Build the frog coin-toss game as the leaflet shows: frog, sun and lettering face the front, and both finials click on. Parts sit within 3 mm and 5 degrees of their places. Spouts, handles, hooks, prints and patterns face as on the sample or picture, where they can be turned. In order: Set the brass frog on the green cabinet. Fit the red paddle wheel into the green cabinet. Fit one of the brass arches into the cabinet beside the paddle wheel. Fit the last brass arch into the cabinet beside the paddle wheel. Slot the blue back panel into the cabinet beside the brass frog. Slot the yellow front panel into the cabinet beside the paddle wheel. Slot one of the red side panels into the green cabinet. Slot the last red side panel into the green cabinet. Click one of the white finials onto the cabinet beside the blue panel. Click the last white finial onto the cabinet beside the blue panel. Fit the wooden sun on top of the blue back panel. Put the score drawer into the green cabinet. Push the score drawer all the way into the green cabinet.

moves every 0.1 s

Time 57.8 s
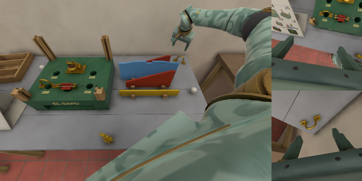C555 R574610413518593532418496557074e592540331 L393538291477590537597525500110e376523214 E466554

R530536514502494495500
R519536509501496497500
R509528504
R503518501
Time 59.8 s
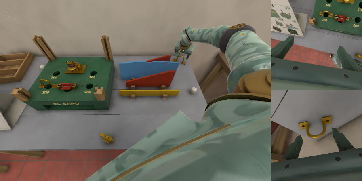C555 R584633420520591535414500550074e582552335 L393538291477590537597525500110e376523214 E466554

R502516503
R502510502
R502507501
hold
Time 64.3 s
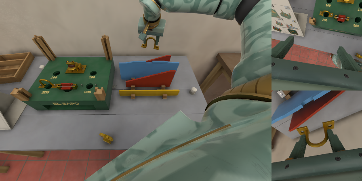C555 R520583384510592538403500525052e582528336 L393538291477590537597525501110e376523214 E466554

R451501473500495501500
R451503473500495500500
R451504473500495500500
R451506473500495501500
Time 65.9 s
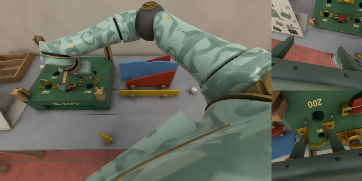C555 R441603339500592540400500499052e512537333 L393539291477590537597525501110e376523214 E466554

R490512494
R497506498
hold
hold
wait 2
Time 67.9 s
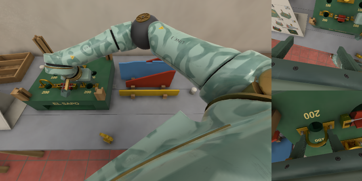C555 R439611339500592540400500498052e508543331 L393538291477590537597525500110e376523214 E466554

hold
R501501500
hold
R500499500500500500500
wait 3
R501500499500500500518
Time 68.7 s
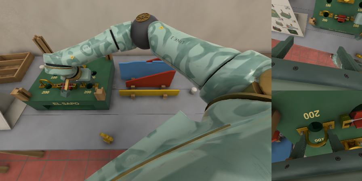C555 R439611339500592540400500498055e508543331 L393538291477590537597524500110e376523214 E466554

hold
hold
R500499500
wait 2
R500498499
R501492498
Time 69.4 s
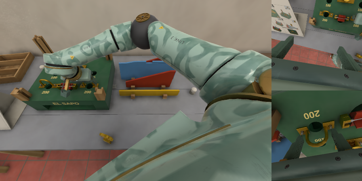C555 R439611339500592540400500498070e508543331 L393538291477590537597525500110e376523214 E466554

R503484498500501500500
R513474501499504501500
R525469506497509501500
R539474513495518502500
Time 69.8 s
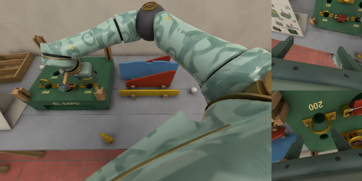C555 R444602339501592538400499504070e513536334 L393539291477590537597524500110e376523214 E466554

R547483519494526502500
R551490522494530502500
R551492522495531501500e539500513
R551493521496532500500e536501510
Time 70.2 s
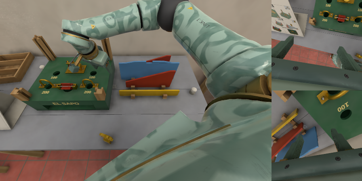C555 R464596348511595529410498543070e529533340 L393538291477590537597524500110e376523214 E466554

R551495521497532499500e537502508
R551496522498532498500e535501506
R551498523499532497500e532500504
R551498523500532497500
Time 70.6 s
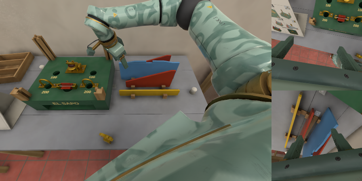C555 R485594357524596517439501579070e544533343 L393538290477590537597525500110e376523214 E466554

R551500522501531496500
R550502522501530494500
R549504522502530494500
R545508520503525494500
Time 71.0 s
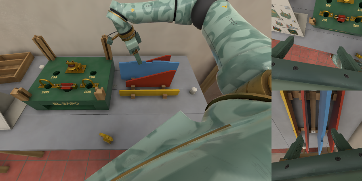C555 R506595367535593505480503598070e556533343 L393538290477590537597524500110e376523214 E466554

R539512517503519495500
R526513512502511497500
R513511506501505498500
R504506502
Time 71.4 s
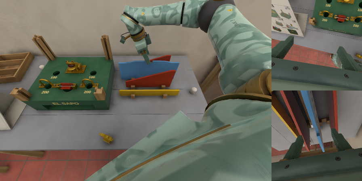C555 R518600373540592500499501600070e560536343 L393538290477590537597525500110e376523214 E466554

R501502500
hold
hold
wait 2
R499500499
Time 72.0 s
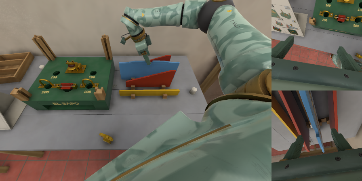C555 R518601373541591500499500600070e560536343 L393538290477590537597525500110e376523214 E466554

hold
hold
hold
R500502499500500500464
R501505499
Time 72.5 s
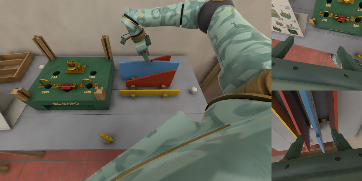C555 R518601373541591500499500600070e560536343 L393538290477590537597525500110e376523214 E466554

R503511500
R504516500500500501500
R504519500
R504520500
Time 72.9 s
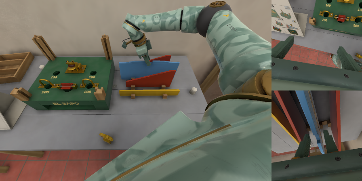C555 R519608373540592500499501600034e561540343 L393538290477590537597525500110e376523214 E466554

R504519500
R504516499
R503511499
R502507500
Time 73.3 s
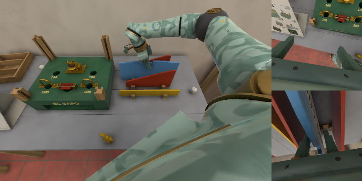C555 R520614373540592500499501600034e561544342 L393538290477590537597525500110e376523214 E466554

R501504500
hold
hold
hold
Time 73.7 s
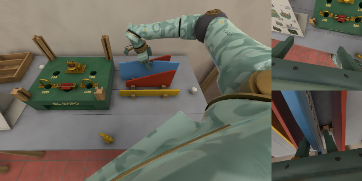C555 R521616373540592500499501600034e561544342 L393538290477590537597525500110e376523214 E466554

R501499500500500500466
hold
hold
hold
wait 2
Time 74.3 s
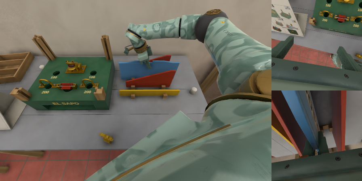C555 R521616373540592500499501600009e561544342 L393538290477590537597525500110e376523214 E466554

R500493499
R500484499
R500471500
R500459499
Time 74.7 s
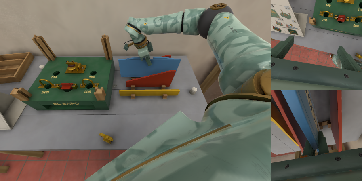C555 R521607373540592500499501600009e562541342 L393538290477590537597525500110e376523214 E466554

R500452499
R500451499
R500450500
R500451500
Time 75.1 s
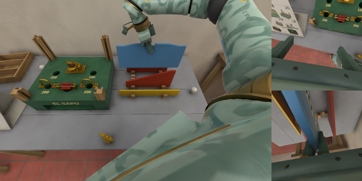C555 R521586373540592500498500600009e564529342 L393538290477590537597525500110e376523214 E466554

R500455499
R500462499
R500472500
R500483500
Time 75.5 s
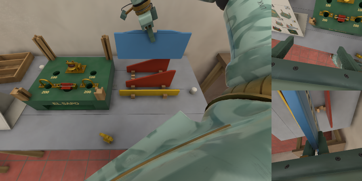C555 R521572373540592500499501600009e564519340 L393538290477590537597525500110e376523214 E466554

R500492500
hold
hold
hold
B501501499
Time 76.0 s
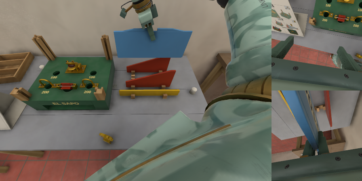C555 R521571373540592500499501600009e563518340 L393538290477590537597525500110e376523214 E466554

B503505498
B506510496
B509516493
B512521491
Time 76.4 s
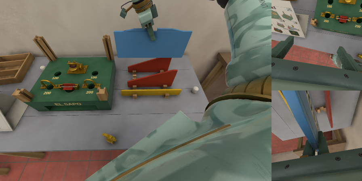C555 R521571373540592500499501600009e564518340 L393538290477590537597525501110e377523213 E466554

R499499499 B515526489
B518530487
B521534485
B523537483
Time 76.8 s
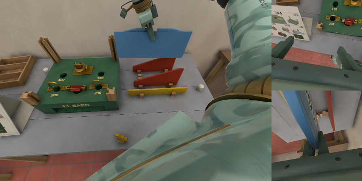C555 R521571373540592500499501600009e565518340 L393538290477590537597525501110e378523213 E466554

B525540482
B526543481
B527545481
B528546480
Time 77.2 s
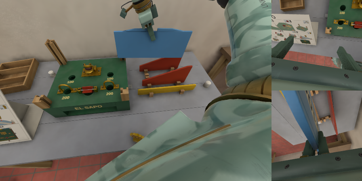C555 R521571373540592500499501600009e563518340 L393538290477590537597525500110e376523214 E466554

B528546480
B528545480
B527545480
B526544481
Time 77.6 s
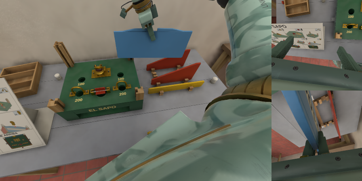C555 R521571373540592500499501600009e565518340 L393538290477590537597525500110e379523213 E466554

B525541482
B524538483
B521535485
B519531486
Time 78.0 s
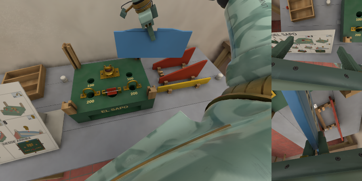C555 R521572373540591500499501600009e565518340 L393538290477590537597524500110e378523213 E466554

B516527488
B513522490
B510517493
B507512495
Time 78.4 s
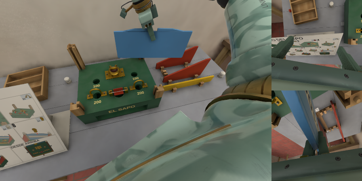C555 R521571373540591500499501600009e564518340 L393538290477590537597524500110e377523214 E466554

B504507497
hold
hold
hold
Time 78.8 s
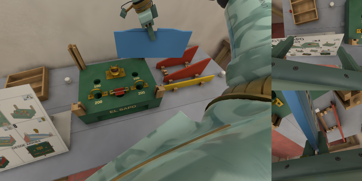C555 R521571373540592500499501600009e563518340 L393538290477590537597525500110e376523214 E466554

hold
hold
R497492500501503501500
R494485501503507502500
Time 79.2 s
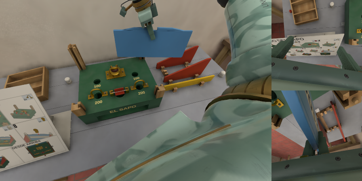C555 R520570373539592500502500600009e563518340 L393538290477590537597525500110e376523214 E466554

R490482502505514504500
R485483502508521506500e494494499
R483485502509526508500e494496500
R483486503508528508500
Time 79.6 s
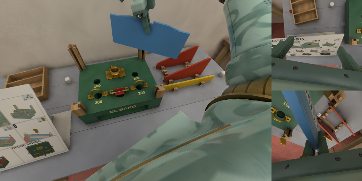C555 R514563374530595499534491594009e561515339 L393538290477590537597525501110e376523214 E466554

R483488503507529508500
R482489503507529508500
R481490503506529508500
R481490503505529507500
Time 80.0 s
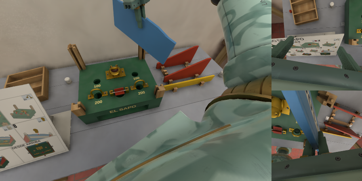C555 R506558375518598497571489569009e558517340 L393538290477590537597525500110e376523214 E466554

R481491503504529507500
R481491503503529507500
R481491504502530507500
R480491504501530507500
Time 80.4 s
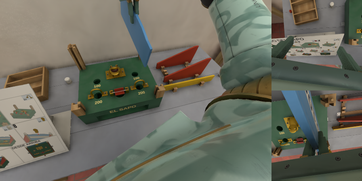C555 R497555377506600495595496532009e553518341 L393538290477590537597525500110e376523214 E466554

R480492504500530507500
R480492504500530507500
R480493503499530507500
R480493503498530507500
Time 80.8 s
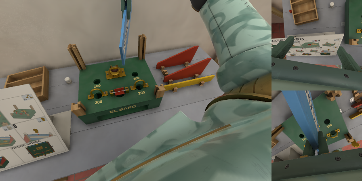C555 R489552379493600493599506488009e548521341 L393538290477590537597525500110e376523214 E466554

R480493503496529506500
R480493504495529506500
R479494503495529506500
R479495503494529506500
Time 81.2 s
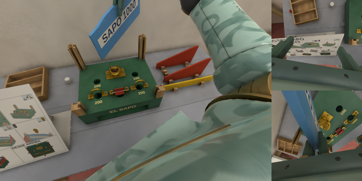C555 R480549380481598492584512447009e542523341 L393538290477590537597525500110e376523214 E466554

R480495504493529506500
R479496504492529506500
R479497504491529506500
R479498503490528506500
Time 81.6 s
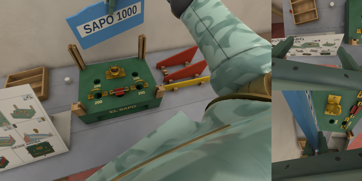C555 R471548382468594490552508415009e536525341 L393538290477590537597525501110e376523214 E466554

R479501503491525505500
R480504504492521504500
R486507503494514503500
R492508501497508502500
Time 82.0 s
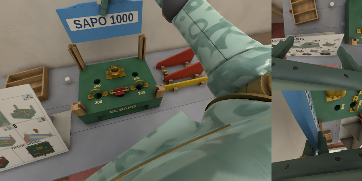C555 R464551384461591489528501404009e530527340 L393538290477590537597525500110e376523214 E466554

R497506500
hold
R500499499500500500500
hold
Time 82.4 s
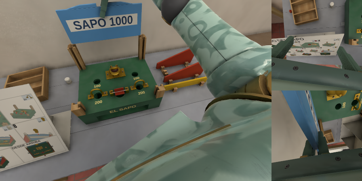C555 R463552384460591490526500403009e530529340 L393538290477590537597525500110e376523214 E466554

hold
R502499499499500501500
R502500499498500503500
R502502499
